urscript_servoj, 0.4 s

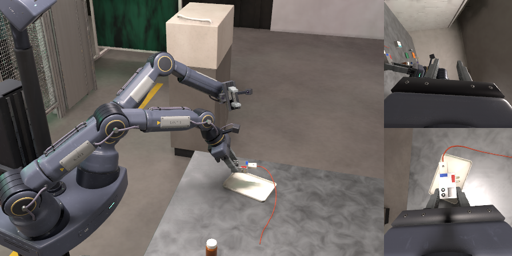R joints -56 76 -12 42 -16 49 42, 537 330 98, 46 26 -85, 32 -94 -11, 39. L joints 64 40 17 68 77 107 -36, 474 481 283, 52 -78 35, -34 19 92, 44. Torso joints 483. Camera 936 -812 951, -39 77 -50, 90 45 0
servoj([-0.9803, 1.3338, -0.2077, 0.7262, -0.2863, 0.8533, 0.7345]) # right
rq_move(164) # right
servoj([1.1213, 0.6914, 0.3046, 1.1790, 1.3524, 1.8612, -0.6356]) # left
rq_move(152) # left
set_torso([0.483])

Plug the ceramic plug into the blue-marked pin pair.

servoj([-0.9911, 1.5491, -0.2432, 0.4436, -0.3112, 1.0172, 0.7560]) # right
rq_move(255) # right
servoj([1.1701, 0.7189, 0.3702, 1.0863, 1.2914, 1.8692, -0.5750]) # left
set_torso([0.484])
